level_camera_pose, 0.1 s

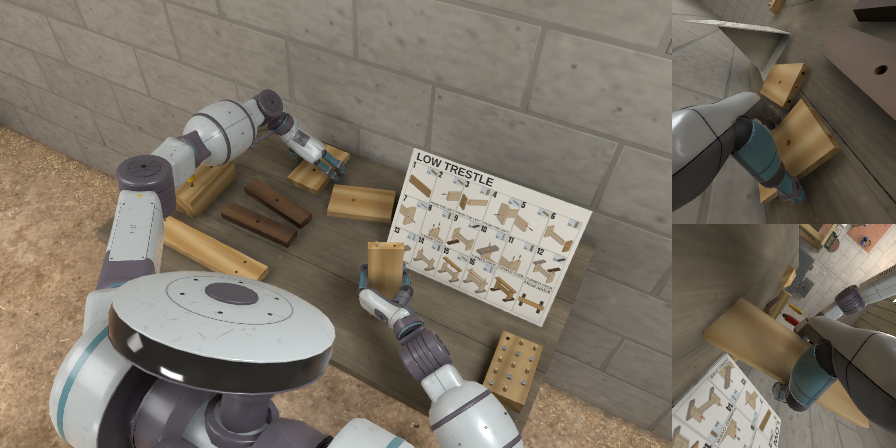R 70 1095 784, 23 1 97, -97 2 23, 24, tips 23 28 150, 29 79 150, 6 66 151. L -107 1201 1226, 21 93 31, -83 1 56, 119, tips 22 12 152, 30 -125 155, 6 -129 155. Base. Camera 1222, -3 77 64, 100 4 0
R518774446523501597403502523024t500500500i500500500m500500500 L473800556521593531417501556119t500500500i500500500m500500500 B500500500

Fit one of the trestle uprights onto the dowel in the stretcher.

R518774446523501597403502523009t505543486i500486497m500491497 L473801557521593532417500556116i500507502
